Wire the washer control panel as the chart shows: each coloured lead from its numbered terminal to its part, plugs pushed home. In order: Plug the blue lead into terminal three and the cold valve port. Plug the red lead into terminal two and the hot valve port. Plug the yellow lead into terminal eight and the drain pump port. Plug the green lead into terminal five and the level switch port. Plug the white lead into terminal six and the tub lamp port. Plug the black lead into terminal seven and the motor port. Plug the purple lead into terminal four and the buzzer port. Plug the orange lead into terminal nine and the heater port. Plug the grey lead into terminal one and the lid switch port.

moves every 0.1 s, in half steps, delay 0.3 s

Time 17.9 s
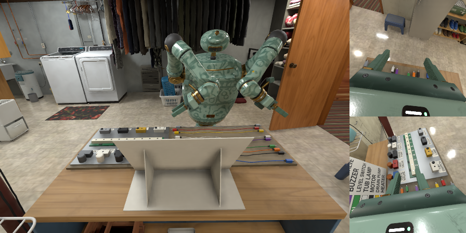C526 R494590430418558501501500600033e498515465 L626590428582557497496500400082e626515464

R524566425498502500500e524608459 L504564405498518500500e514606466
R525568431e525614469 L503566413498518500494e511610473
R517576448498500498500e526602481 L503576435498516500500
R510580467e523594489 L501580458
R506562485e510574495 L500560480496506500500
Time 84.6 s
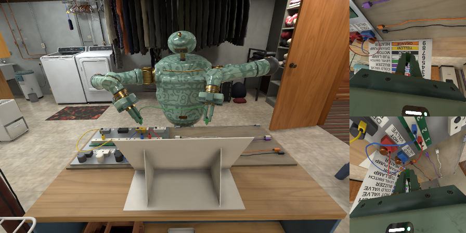C526 R444593426552582476542501591012e371559502 L523593418476582448591500458012e603539458

B497458463
L504500501 B498465470
B498474478
B499484486
B500493494
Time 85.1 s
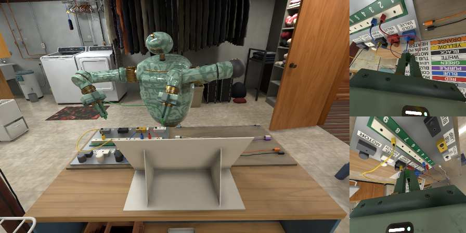C526 R399593444548582468555501583012e341559528 L475593423468582452583500444012e563539451

hold
hold
hold
hold
hold
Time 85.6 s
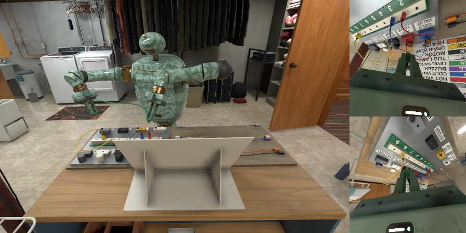C526 R389593449546582466558501581012e336559533 L466593425466582453581500441012e556539450

hold
hold
R502500499 L498500501
R508502488 L489502505
R515504469 L473504509
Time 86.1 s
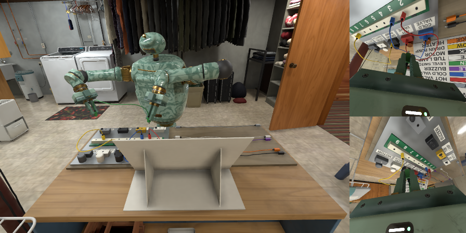C526 R389593449546582466558501581012e336559533 L466593425466582453581500441012e556539450

R526508445 L450508515
R538512421 L428514520
R546514404 L415518526
R550516398 L410518528
R549520402 L412520529
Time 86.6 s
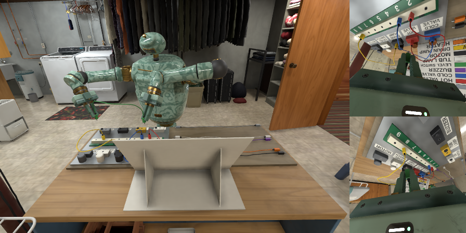C526 R395595437547582467558500581012e341560521 L455595428467582453581499441012e545538446

R544524411 L420526526
R532538434 L441540519501498502500
R521554458500502500500 L464554511
R509562481e517528488 L483562505
R503562497e504528500 L495562504498502501500
